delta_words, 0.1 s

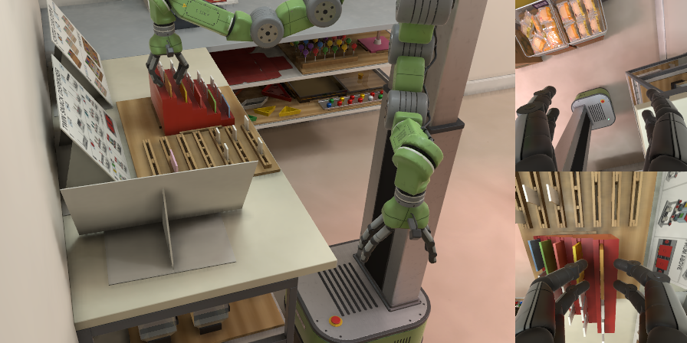R -256 831 1581, 0 100 0, -95 0 -32, 37, tips 18 -27 146, 18 26 146, -18 26 146, -18 -26 147. L 320 901 924, 0 100 0, -100 0 1, 126, tips 18 74 147, 18 -74 147, -18 -74 147, -18 74 147. Base. Camera 1872, 1 60 80, 100 -2 0

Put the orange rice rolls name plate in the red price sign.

R right 17 up 17 near 10 tipaway 0 open 1t500500500i500501500m500499500r500500500 L right 0 tipaway 0 B500500500
